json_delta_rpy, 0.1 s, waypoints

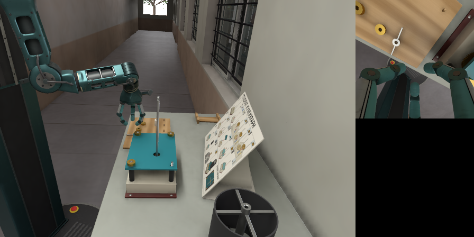R 274 265 127, 1 -1 -100, 39 -92 1, 39, tips 0 -27 153, 24 14 152, -24 14 153. Base. Camera 720 -520 586, -26 86 -44, 95 32 6

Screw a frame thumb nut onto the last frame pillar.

{"arm": {"position": {"x": -19.0, "y": 88.5, "z": -40.0}, "rotation": {"roll": 0.4, "pitch": 0.5, "yaw": 12.5}, "index": {"index_x": 0.5, "index_y": -0.1, "index_z": 0.1}, "middle": {"middle_x": 0.1, "middle_y": -0.5, "middle_z": 0.0}}, "base": {"forward": -0.2, "left": 0.0, "turn_left": 0.0}}
